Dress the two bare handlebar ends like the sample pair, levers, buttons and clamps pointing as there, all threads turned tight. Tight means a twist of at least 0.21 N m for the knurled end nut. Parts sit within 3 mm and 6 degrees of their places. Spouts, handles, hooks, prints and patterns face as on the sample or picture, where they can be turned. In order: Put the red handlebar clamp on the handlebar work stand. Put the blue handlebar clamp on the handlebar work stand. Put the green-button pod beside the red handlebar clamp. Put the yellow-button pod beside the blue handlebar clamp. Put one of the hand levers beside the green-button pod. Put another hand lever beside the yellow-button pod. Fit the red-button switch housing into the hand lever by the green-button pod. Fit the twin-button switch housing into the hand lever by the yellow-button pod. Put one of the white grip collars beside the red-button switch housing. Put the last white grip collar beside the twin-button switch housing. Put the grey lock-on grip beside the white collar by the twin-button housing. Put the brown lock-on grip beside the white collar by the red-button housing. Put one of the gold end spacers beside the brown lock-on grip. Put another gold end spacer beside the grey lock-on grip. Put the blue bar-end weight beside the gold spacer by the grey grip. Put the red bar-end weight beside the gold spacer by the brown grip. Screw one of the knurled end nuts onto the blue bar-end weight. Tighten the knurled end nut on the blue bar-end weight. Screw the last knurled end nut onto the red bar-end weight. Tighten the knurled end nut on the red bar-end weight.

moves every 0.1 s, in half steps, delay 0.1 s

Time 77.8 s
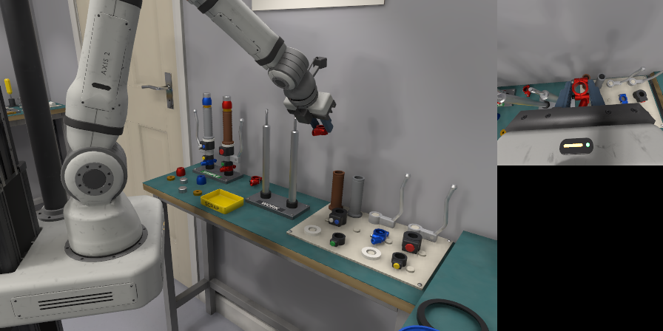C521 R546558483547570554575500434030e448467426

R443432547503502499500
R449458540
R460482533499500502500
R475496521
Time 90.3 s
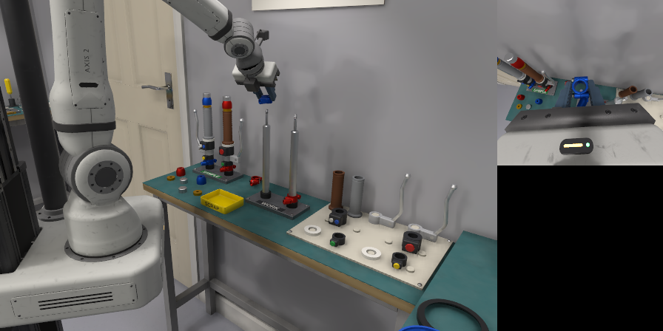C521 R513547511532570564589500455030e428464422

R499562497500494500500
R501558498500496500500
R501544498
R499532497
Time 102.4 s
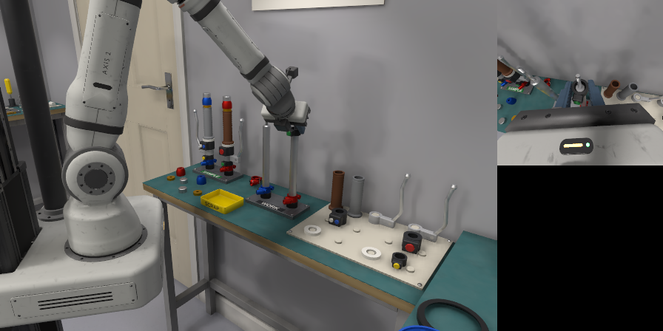C521 R532567495535562571590500456030e448467428

R499594497
R501604498
R499604497
R499600497
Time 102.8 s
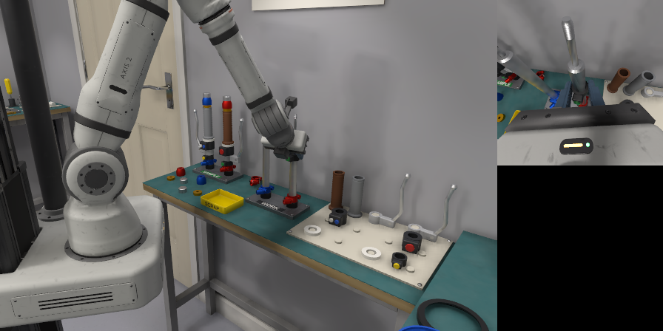C521 R532586495535562571590500456030e463473434

R498592499
R498574499
R498554499
R499532497
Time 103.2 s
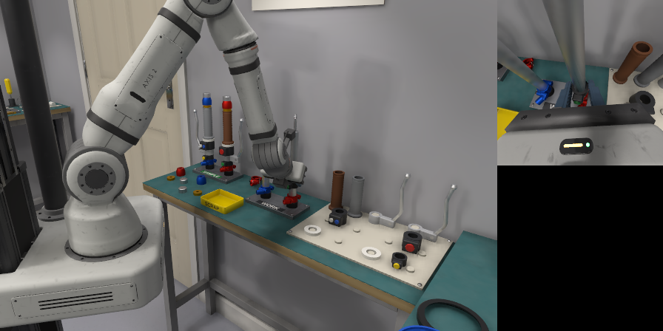C521 R532606495535561571590500455030e479483441

R501516498
hold
hold
R500500500
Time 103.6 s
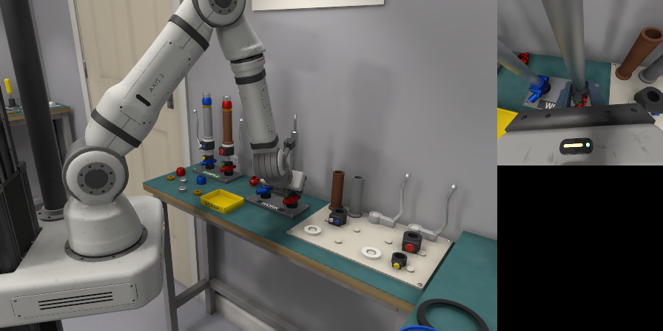C521 R532611495535562570590500456030e483487442

hold
hold
hold
R500500500500500500511
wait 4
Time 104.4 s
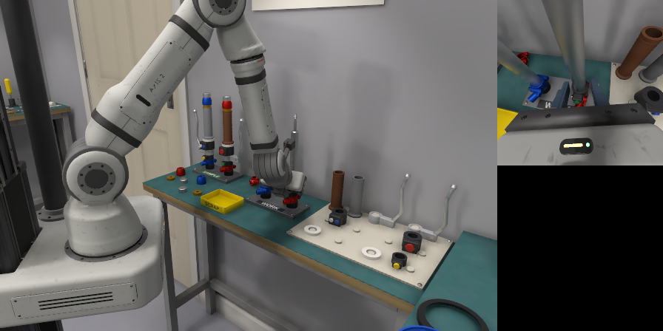C521 R532611495535562570590500455041e483487442

hold
hold
R496490491
R489480478
R481468463
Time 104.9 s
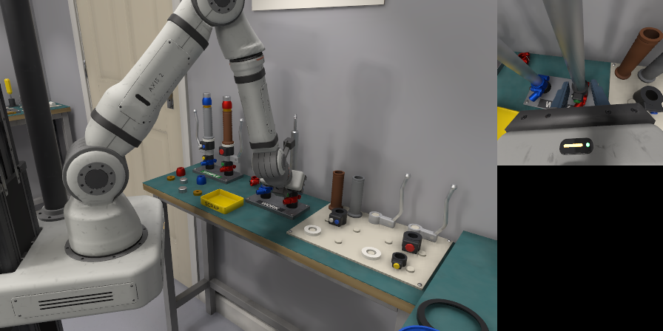C521 R531610493535562570590500455041e482486442

R481460451500500500492
R495466438502498501500
R517478427502494501500
R543494412502494501500
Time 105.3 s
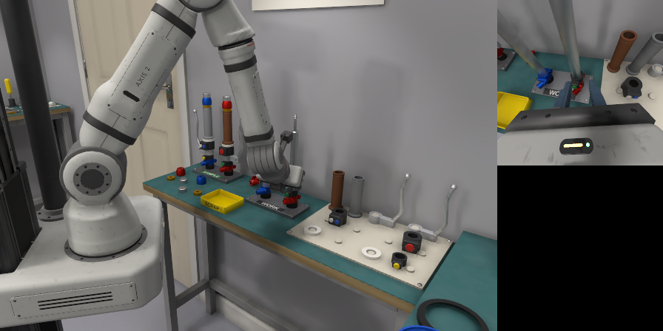C521 R529603482534561571590500457033e477480433

R563502400499496502500
R576508393496500503500
R580508393493504501500
R580510393490506501500
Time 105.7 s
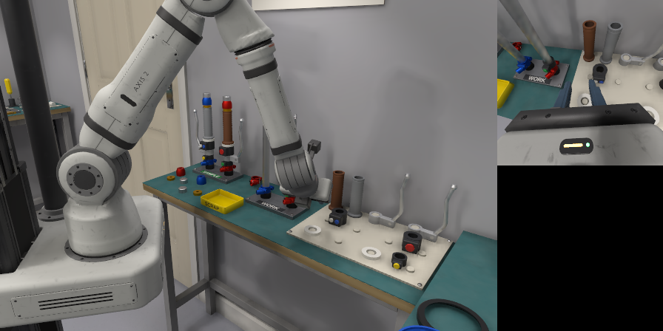C521 R543603460532563571591501458033e482482420

R580512393490508501500
R584514395487510502500
R585514398486510504500
R584512404486510506500
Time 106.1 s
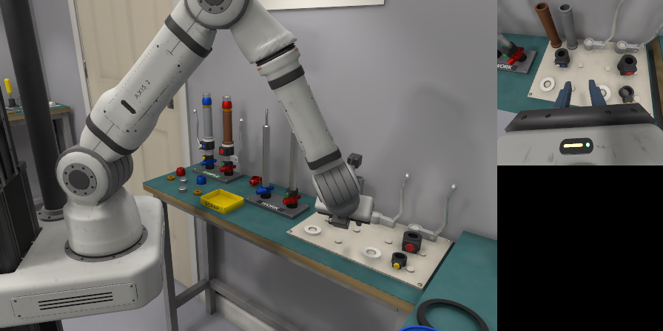C521 R561606437535569564588499453033e488488409

R578514410485512508500
R563512429486510509500
R545510450491508509500
R530506470493506505500
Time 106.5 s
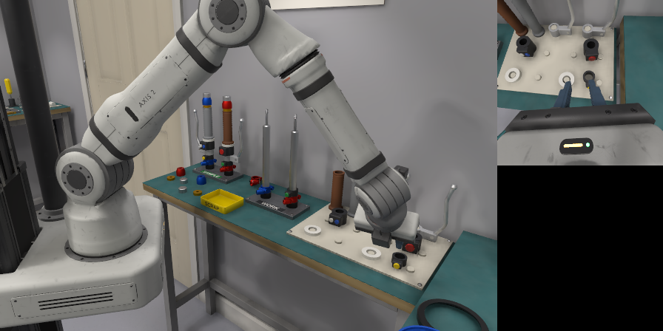C521 R576609419534577554585499447033e494494402

R515502485496502503500
R505500496
R501500498
hold
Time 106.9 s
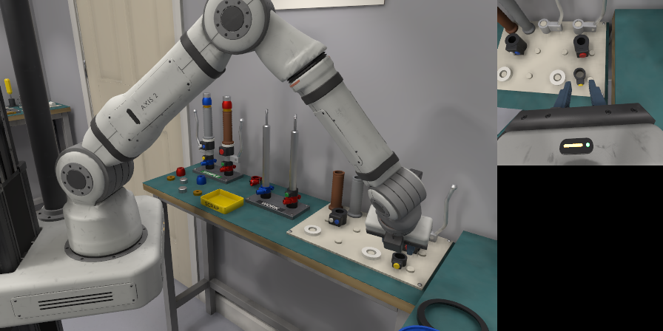C521 R579609416533579552584500446033e496497401

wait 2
R501506503
R502514505
R506530510499498502500
R509540514
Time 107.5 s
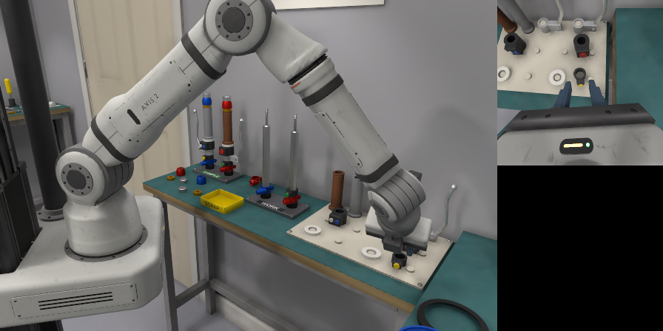C521 R579611417533579552584500446033e497497401

R509544514
R507540513
R506530510
R503518506
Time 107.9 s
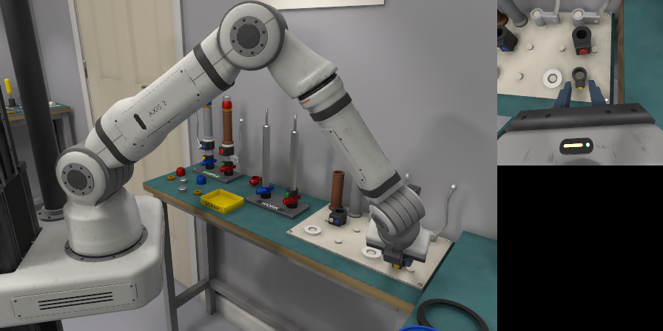C521 R580620419532579552585501447033e502503402

R501508503
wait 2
R500498500500500500477
hold
R500500500
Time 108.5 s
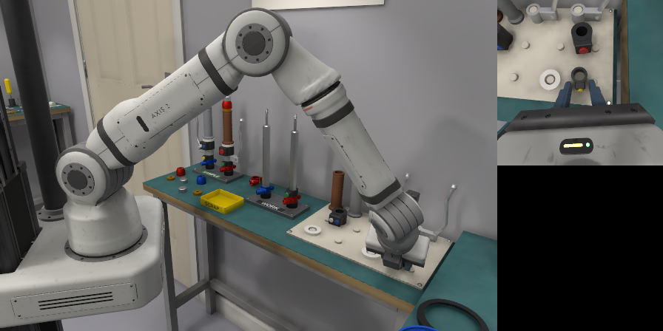C521 R581622420532579552585500447033e503505402

hold
hold
hold
hold
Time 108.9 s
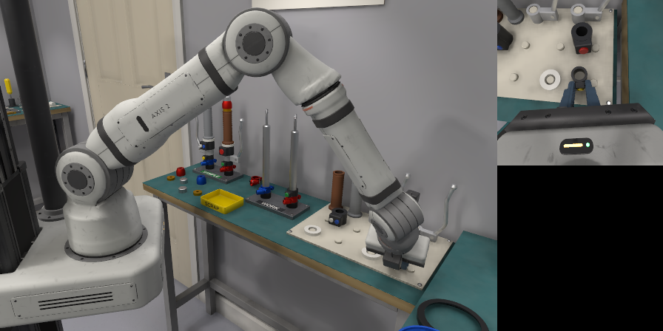C521 R581622420532579552585500447019e503505402

hold
R500488500
R499474502
R490454510500498500500
R476438523500496500500
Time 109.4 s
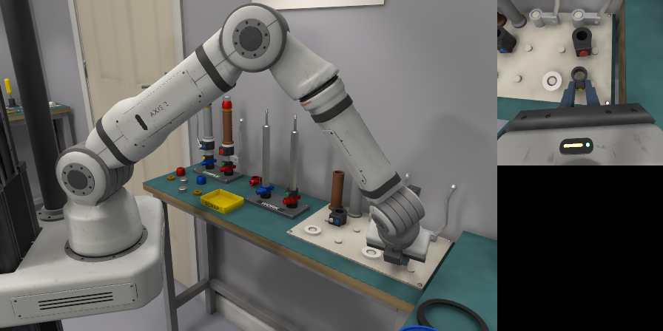C521 R581618421532579552585500447019e502503402

R455428546500494500500
R438428564499492502500
R429430573499492502500
R426430574502492501500
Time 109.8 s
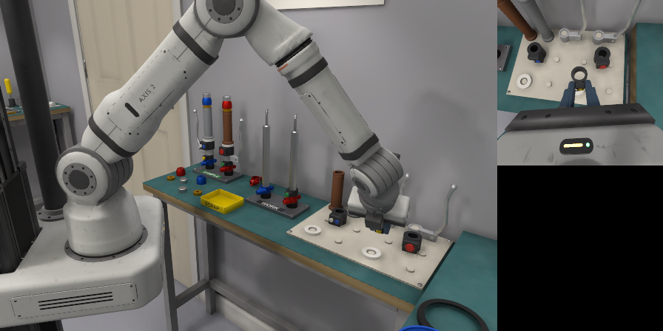C521 R570604431530579553587500451019e492491408

R426428574502492501500
R426426574500492500500
R426428574500492500500
R424428573501492503500
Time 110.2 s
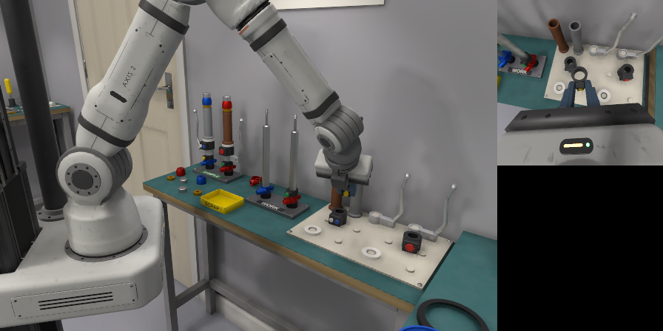C521 R554588447527579554589500455019e475478416

R424430573501494503500
R423430575500494500500
R422432574500492500500
R423434572499492502500
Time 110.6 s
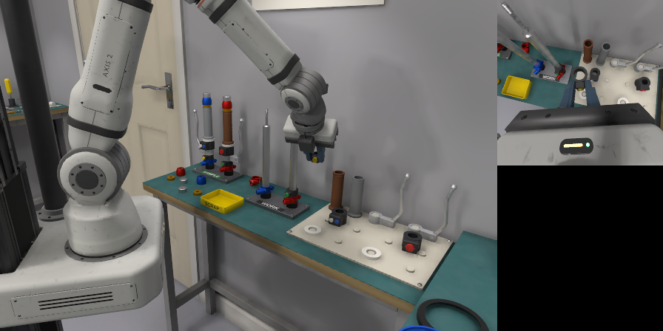C521 R538573463525580555591500459019e454469422

R424434573501494503500
R428432579
R438432585
R449434591502502501500
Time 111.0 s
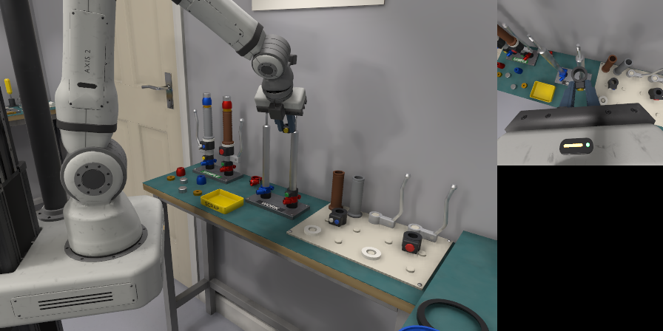C521 R522559480522580556593501462019e435464422

R458442591502506501500
R464454587503508499500
R470472572504506497500
R476486553501504498500
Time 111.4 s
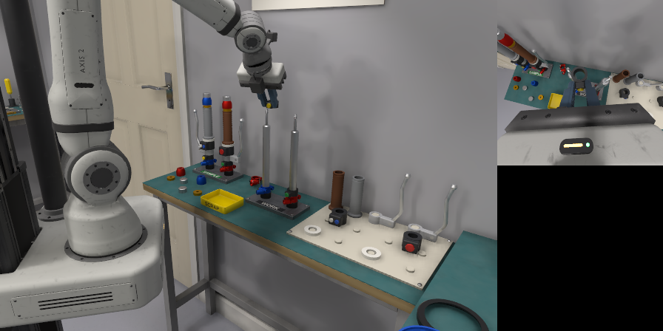C521 R513547499525579555591501458019e427464420

R484494530501504498500
R491498516
hold
R499500502
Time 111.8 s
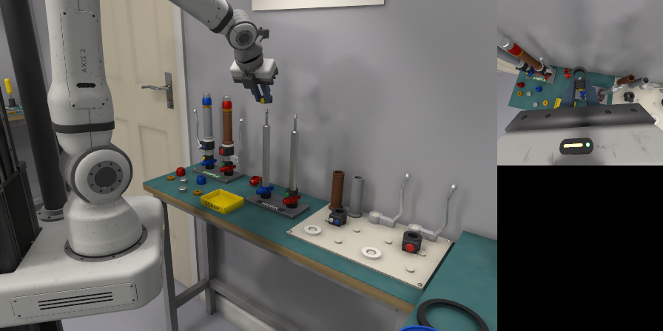C521 R510546505527579555590500456019e426464420

hold
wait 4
R501512498
R501528498
R500552500
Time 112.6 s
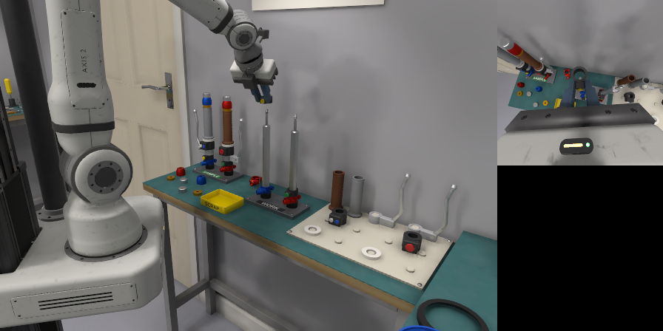C521 R510547505527579555590500456019e427464421

R500566500
R500562500
R501546498
R501536498
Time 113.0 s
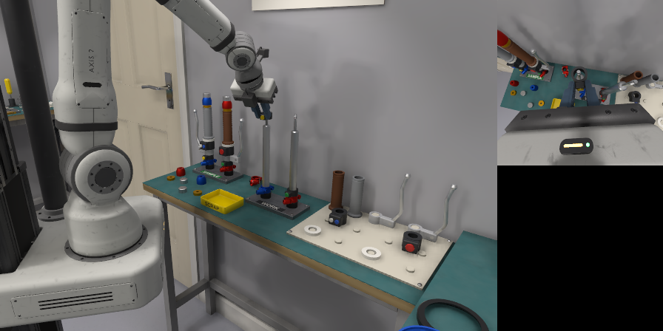C521 R510560505527579555590500456019e432464424

R500538500
R500552500
R501572498
R499576497497502501500
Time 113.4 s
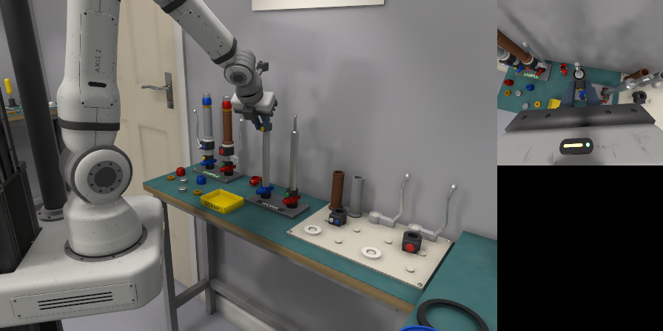C521 R510568505527578556590500456019e436465428

R499572497497504501500
R499566497498506499500
R498558499500506500500
R496554498499508502500
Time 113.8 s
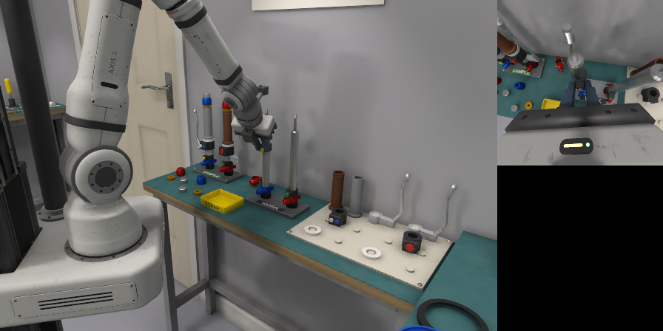C521 R510584505528579555589500454019e445468435

R496552498497508501500
R496550498498510499500
R496550498500512500500
R496550498499514502500
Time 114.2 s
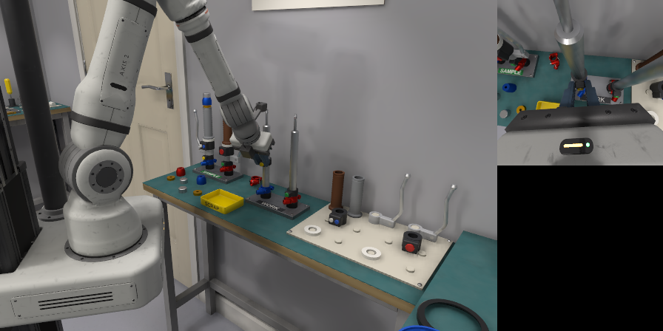C521 R510595506532579553586500449019e452471442

R496550500499516502500
R496552500500520500500
R496548500498520499500
R496548498496514503500
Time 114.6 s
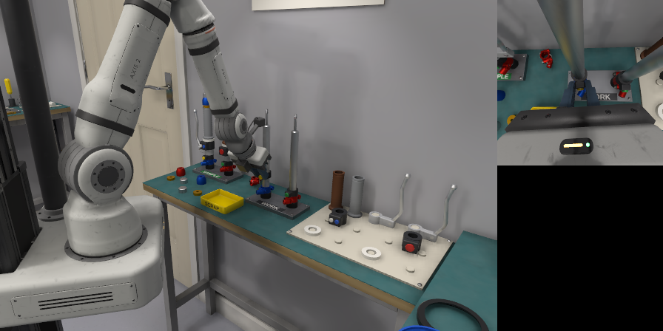C521 R509604506539578550579500439019e457475450

R497550496
hold
hold
hold
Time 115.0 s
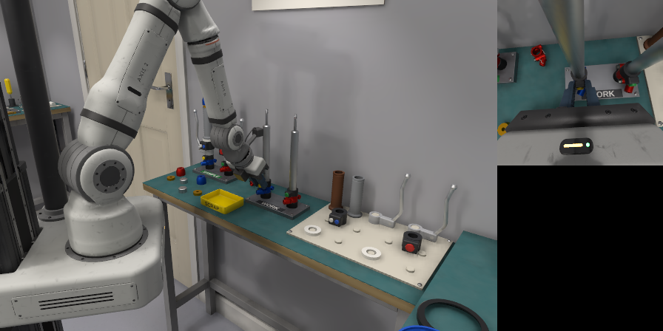C521 R509611506541579546576500435019e461479455

R498496499502500501511
hold
R501498498500500500500
R502498501
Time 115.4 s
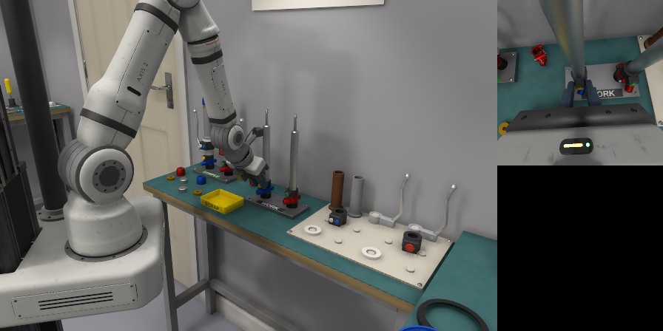C521 R509611506540579547576500435027e461478455

hold
hold
R500498500
hold
hold
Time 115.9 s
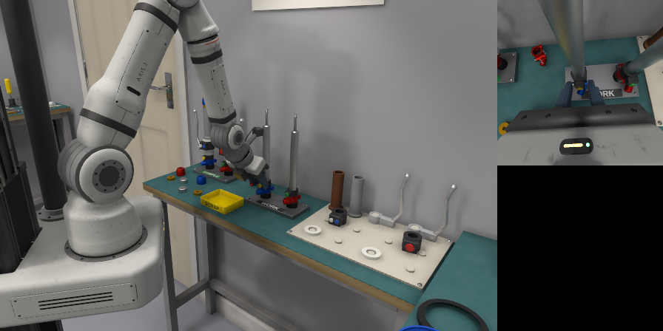C521 R509611506540579546576500435030e461478455

R496490495
R491480488
R490470476
R498466470501500498540
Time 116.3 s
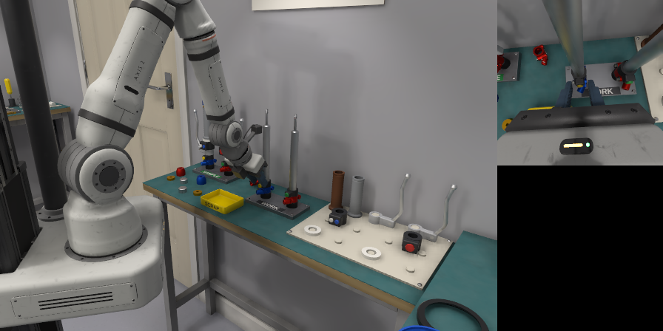C521 R508608504540579546576500435030e459477453

R524474456505502496540
R551486443508502493540
R576498430510502494540
R588504420512502495533
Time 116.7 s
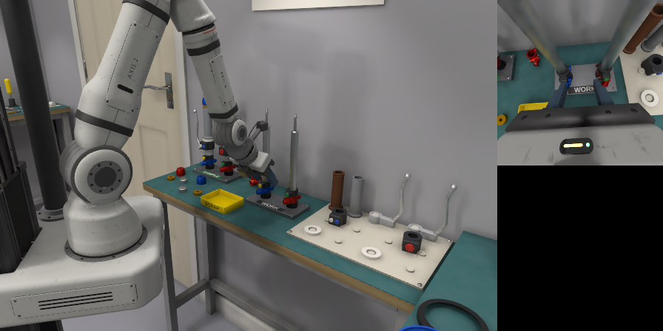C521 R515604494543575549575500434056e458474445

R597504418512506495500
R603502424511508497500
R609504436509506496500
R617506447507504495500
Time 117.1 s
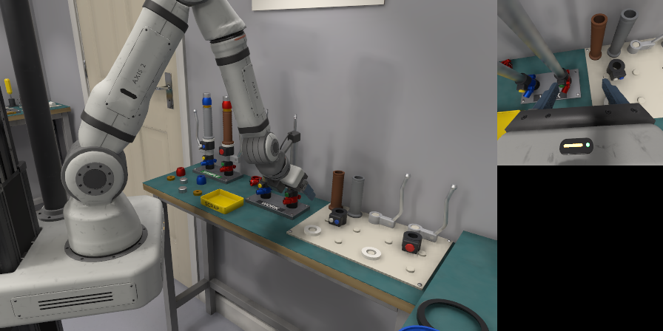C521 R536605476547570554573504431084e471477435

R622508455506502494500
R622506455504500493500
R617506447502500492500
R614504441499500493500
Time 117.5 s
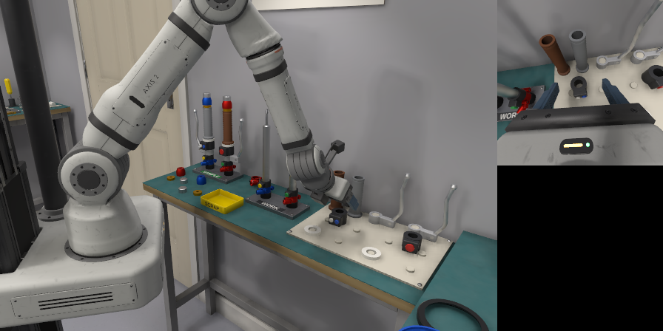C521 R562606466550566557573504431084e486486428

R612506440498500495500
R612512440496500495500
R606518446494498499500
R598520453495496502500
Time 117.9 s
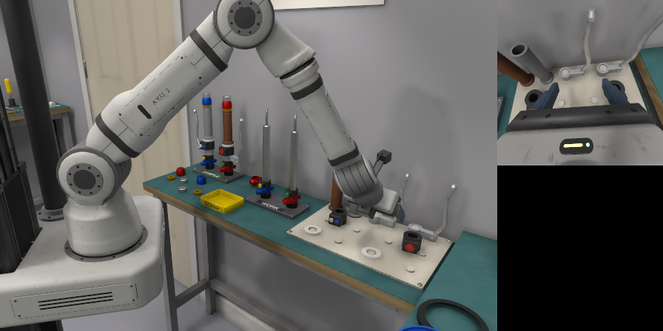C521 R586609453552565556573500432084e497496420

R578518465495498504500
R557514474495498504500
R534508484496498503500
R518506492496500503500
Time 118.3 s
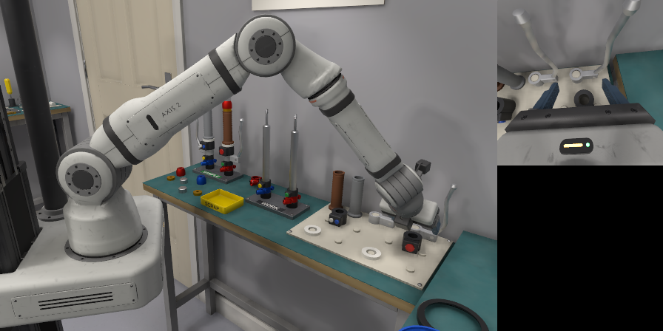C521 R602612445548569554575500434084e506507416

hold
hold
hold
hold
hold
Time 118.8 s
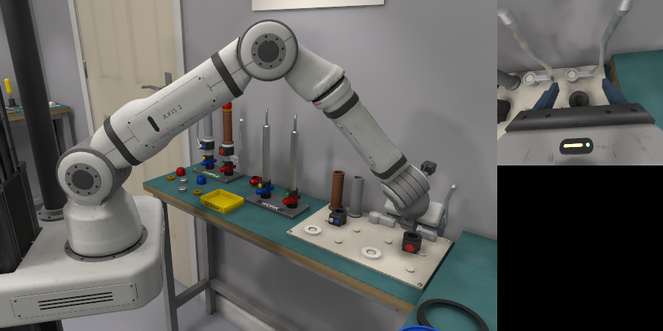C521 R603613445548570553575500434084e507508416

R503504504
R507512508
R512522516
R517530523
R519534524
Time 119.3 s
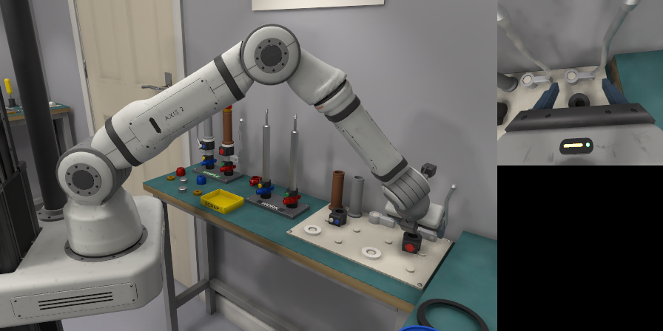C521 R604616447547570553575500434084e509511417

R518532521
R513522514
R509512509
R504506505
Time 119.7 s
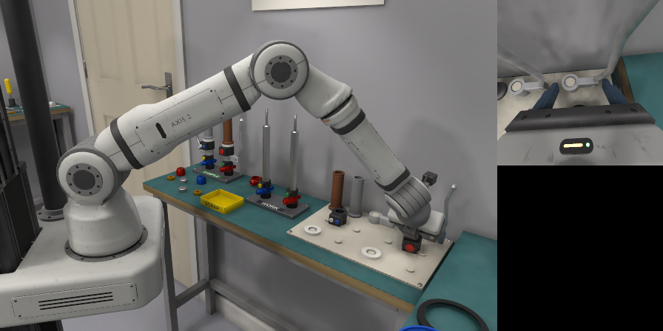C521 R608622451547570554575500434084e512517419

hold
hold
R500500500502500501477
hold
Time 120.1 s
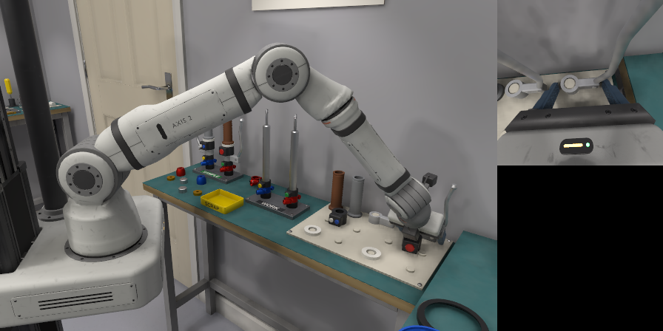C521 R609623452548570553575500434084e513518420

hold
hold
hold
hold
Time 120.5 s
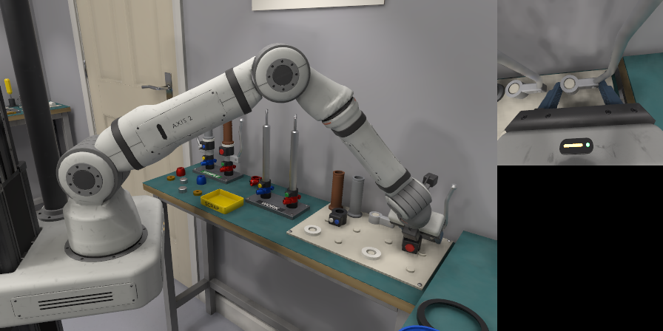C521 R609623452548570554575500434070e513518420

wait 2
R499490502
R499476502
R500450500
R497430496
R495410484499502497500
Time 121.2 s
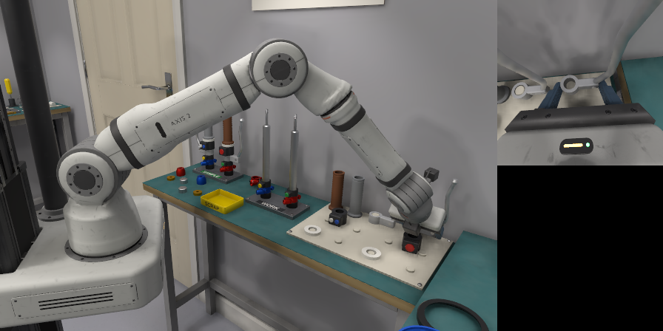C521 R609618452547570554575501434070e511515420

R489400469499504497500
R475404462501506498500
R464414465500506500500
R451424490500506500500
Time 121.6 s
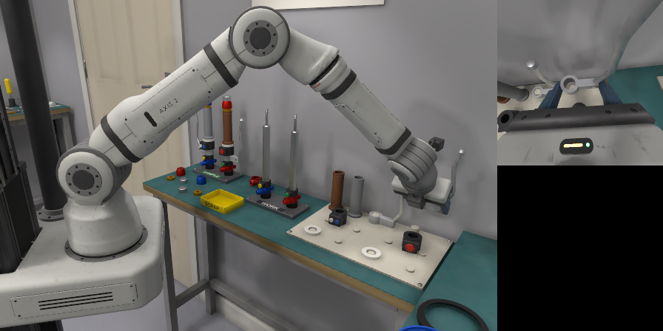C521 R606598446550569552573499431070e502502417

R438432521499504502500
R428436550
R421438562500500504500
R416436566
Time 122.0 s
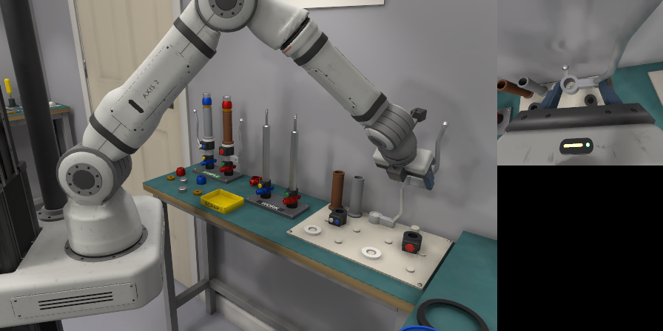C521 R593583449551570550570499429070e488487419

R416434564
R413432560500498500500
R411432556
R411434556500498500500
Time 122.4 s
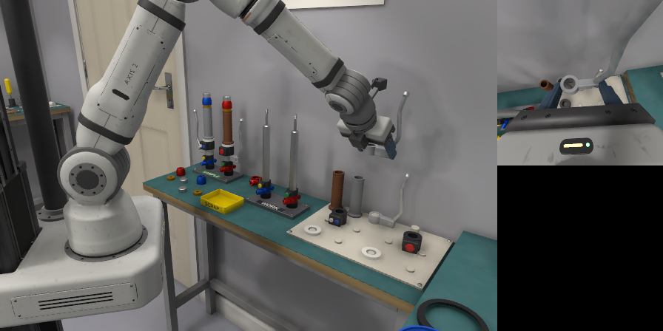C521 R575569463550570550571500429070e469475424

R411438559
R410440561503498499500
R409442560
R411452556503498499500
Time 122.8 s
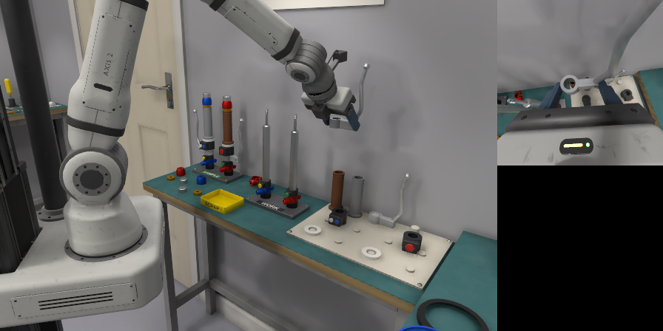C521 R556555476550570551571500430070e449467425

R420466552503496499500
R436484543500496500500
R452496531499496502500
R470502518
